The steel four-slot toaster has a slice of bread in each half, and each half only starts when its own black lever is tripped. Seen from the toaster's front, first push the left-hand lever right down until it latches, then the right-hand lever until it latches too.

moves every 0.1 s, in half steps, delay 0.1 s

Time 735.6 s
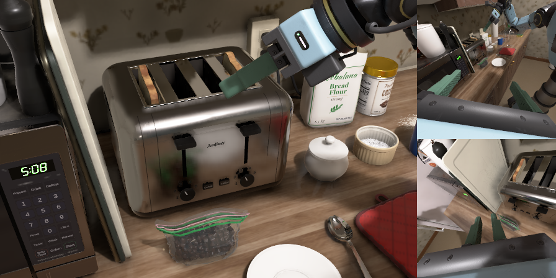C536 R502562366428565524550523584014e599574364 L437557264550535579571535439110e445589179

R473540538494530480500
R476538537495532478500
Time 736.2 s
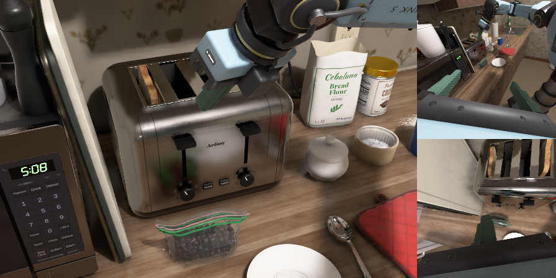C536 R494574378458582538579513559000e591541371 L437557264550535579571535439110e445589179

R488536530494528480500e436434499
R494534526495524482500
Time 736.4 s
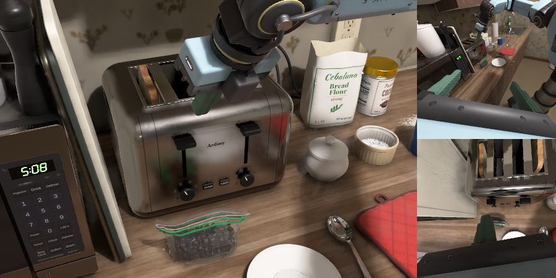C536 R492579382469586540586508550000e585531371 L437557264550535579571535439110e445589179

R501528522496520485500
R503522517496514489500
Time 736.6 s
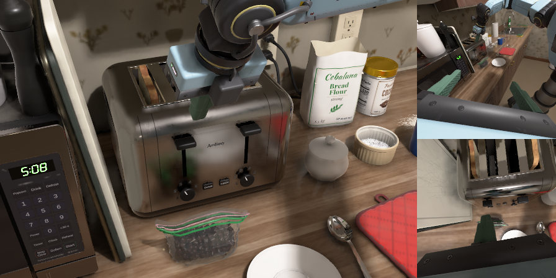C536 R492582384478588541591503542000e579526370 L437557264550535579571535439110e445589179

R505514509498508495500
R503506504
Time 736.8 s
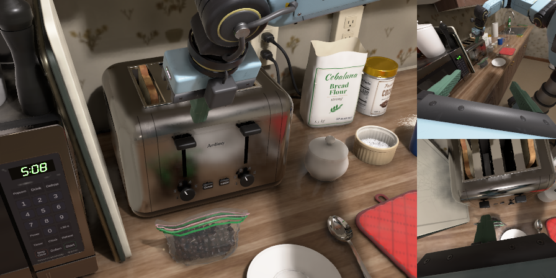C536 R492584386483590541593501538000e575524370 L437557264550535579571535439110e445589179

hold
R500498500500500500500
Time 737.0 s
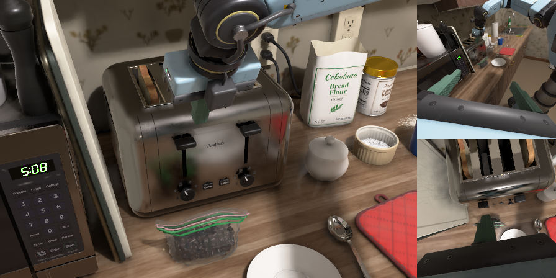C536 R492585386483590541593500537000e575524370 L437557264550535579571535439110e445589179

hold
R494504508
R486512520
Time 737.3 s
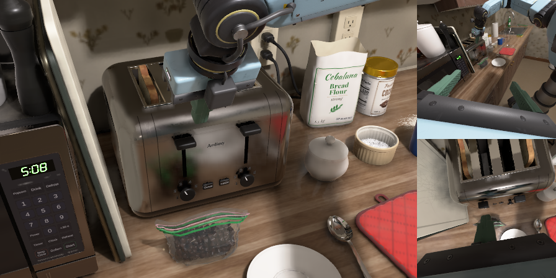C536 R492584386484590541593500537000e575524370 L437557264550535579571535439110e445589179

R480520528501500498500
R479526532
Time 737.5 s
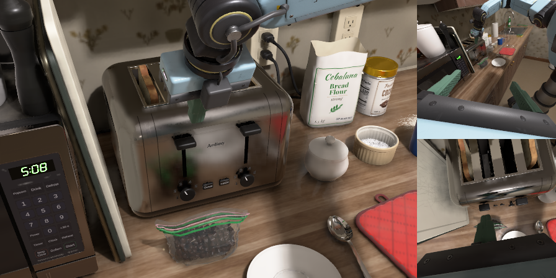C536 R490586389484590541593500537000e573524370 L437557264550535579571535439110e445589179

R480534528
R486542520
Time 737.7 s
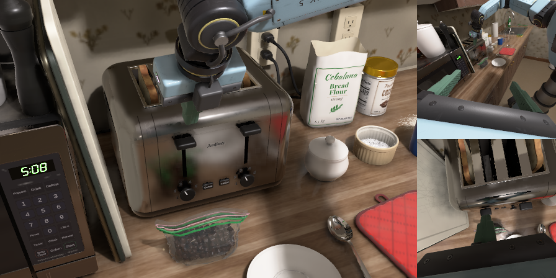C536 R488589392484590541593499537000e570523370 L437557264550535579571535439110e445589179

R492548512
R497552507
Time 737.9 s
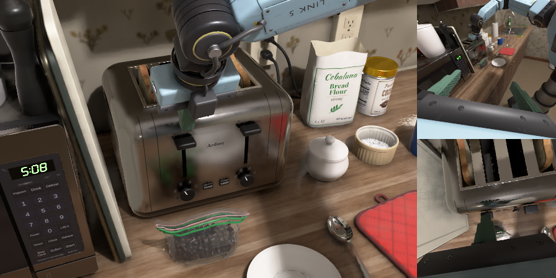C536 R487594394484590541593499537000e567524371 L437557264550535579571535439110e445589179

R500558504
R502564501
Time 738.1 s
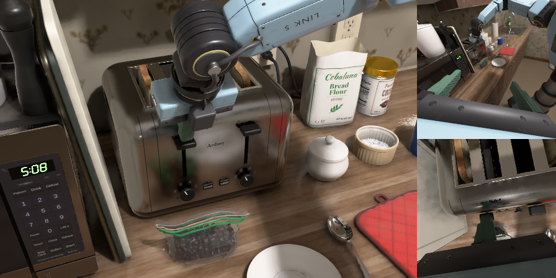C536 R486600395484590541593499537000e565525371 L437557264550535579571535439110e445589179

R502566501
R500564500
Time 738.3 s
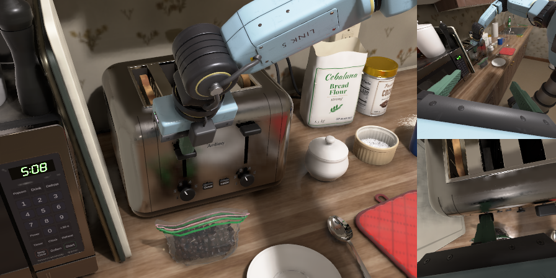C536 R486607395484590541593499537000e564527372 L437557264550535579571535439110e445589179

R503554499
R503542499
